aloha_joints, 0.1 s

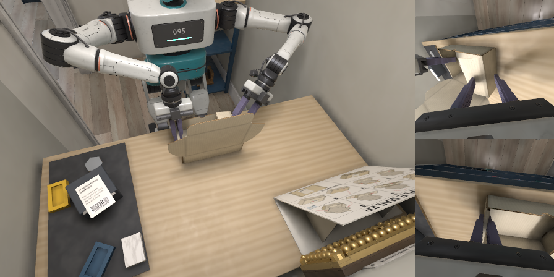R joints 114 28 -114 112 -95 69 -94, 482 -98 29, 34 -1 -94, 3 100 0, 9. L joints 93 63 -92 113 -78 48 -128, 498 135 72, 32 -60 -73, 2 78 -63, 57. Torso joints 228. Base. Camera 938 -168 751, -50 21 -84, 31 95 6
[1.621, 1.100, -1.602, 1.980, -1.364, 0.841, -2.232, 0.44, 1.992, 0.486, -1.985, 1.954, -1.658, 1.208, -1.647, 0.07, 0.228, 0.000, 0.000, 0.000]

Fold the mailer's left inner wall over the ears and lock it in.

[1.650, 1.047, -1.618, 1.992, -1.438, 0.872, -2.141, 0.40, 1.989, 0.486, -1.984, 1.952, -1.659, 1.202, -1.649, 0.05, 0.228, 0.000, 0.000, -0.001]
